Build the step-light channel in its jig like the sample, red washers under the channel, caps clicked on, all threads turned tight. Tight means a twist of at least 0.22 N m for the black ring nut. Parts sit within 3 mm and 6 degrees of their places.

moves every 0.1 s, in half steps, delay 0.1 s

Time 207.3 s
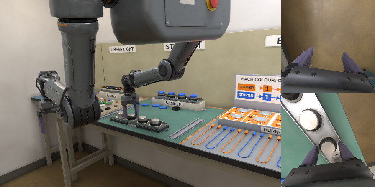C512 R481598567500600500418500443064e534523496 L405578475500600500422500437094e456536401

R498500501498384501500
R498500501498386501500
R500500500501386502500
R500500500501384502500
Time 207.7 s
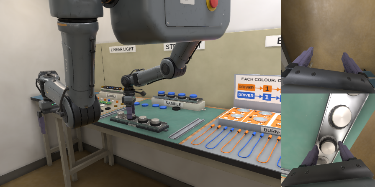C512 R481598568501600500493500400064e537521502 L405578475500600500422500437094e456536401

R502500499498384501500
R498498501497384499500
R500500500500388500500
R500500500500404500500
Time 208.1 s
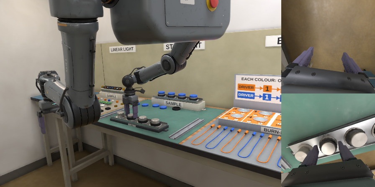C512 R481598567500600500573500432064e538515509 L405578475500600500422500437094e456536401

R502500499500424500486
R500498500500454500500
hold
R499502498498524501500
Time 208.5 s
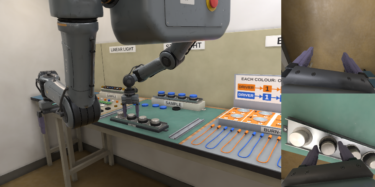C512 R482598568500600501599500483064e537510514 L405578475500600500422500437094e456536401

R499502498498562501500
R497502499500590500500
R497502499500610500500
R500502500500618500500
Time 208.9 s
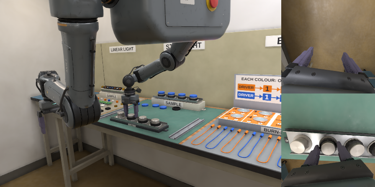C512 R482598568500600500585500447056e538513512 L405578475500600500422500437094e456536401

R498502501500618500500
R498502501500618500500
R498502501501618502500
R498502501501620502500
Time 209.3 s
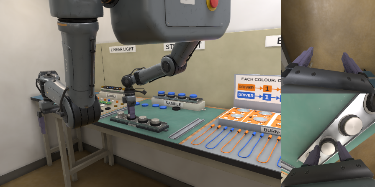C512 R482598567501600500512500401056e537519504 L405578474500600500422500437094e456536401

R498502501500620500500
R498502501500618500500
R499502503501618502500
R499502503501618502500
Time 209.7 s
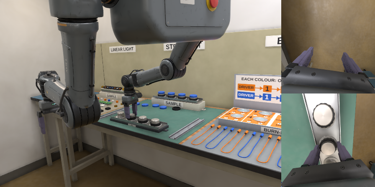C512 R482598567501600500430500428056e535522498 L405578474500600500422500437094e456536401

R499502503500618500500
R499502503500618500500
R501502502502620499500
R501500502502620499500
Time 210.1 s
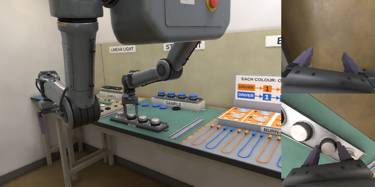C512 R481598567500600499400500509056e531522495 L405578474500600500422500437094e456536401

R501500502500618500500
R501500502500618500500
R501500502500618500500
R503500501500616500500
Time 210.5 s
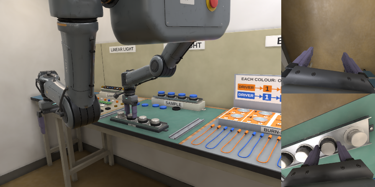C512 R481598567500600500446500584056e523518495 L405578475500600500422500437094e456536401

R503500501500612500500
R503500501500598500500
R503500501499578498510
R502500499499546498508
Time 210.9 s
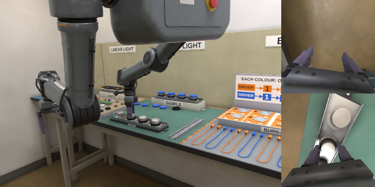C512 R481599567499600500526500597056e516511498 L405578475500600500422500437094e456536401

R502500499500520500500
hold
hold
hold
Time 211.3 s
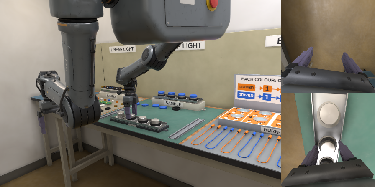C512 R482599567500600500547500588066e515509499 L405578475500600500422500437094e456536401

hold
hold
R500500500502470499500
R500500500502436499500
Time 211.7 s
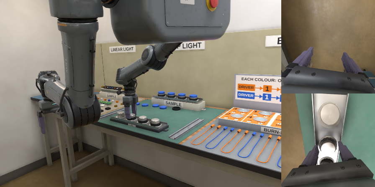C512 R481598567500600500544500590064e515509499 L405578475500600500422500437094e456536401

R500502500500408500500
R501502502500392500500e528532490
R501500502500386500500
R501500497500384500500
